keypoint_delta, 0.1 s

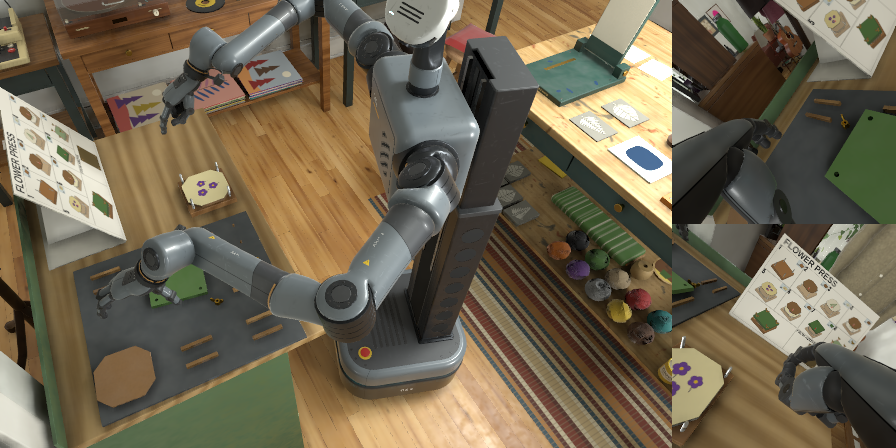R -406 891 1063, 0 100 -1, -92 -1 -40, 0, tips 35 77 94, 30 110 120, 6 40 65, -13 37 60. L -415 950 541, 0 100 -4, 100 0 0, 96, tips 17 26 116, 30 -119 116, 6 -120 117, -19 -119 114. Base. Camera 1046, 0 78 62, 100 0 0

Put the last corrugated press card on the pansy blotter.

R500500500t500500500i501501500m500500501r500500500 L489500435500500518504500476t500500500i500500499m500501500r500500500 B500500500
